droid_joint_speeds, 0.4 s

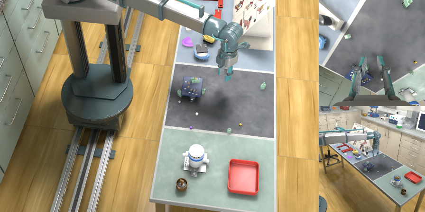R joints -65 92 170 164 0 -92 111, 391 716 949, 0 0 -100, 72 69 0, 29. Torso joints 661. Base. Camera 1635 642 2367, -59 -10 -80, -15 99 -1

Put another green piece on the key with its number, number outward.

[-0.15, -0.05, 0.108, 0.108, 0.00, 0.04, -0.46, 0.70, 0.000, 0.000, 0.000, 0.000]
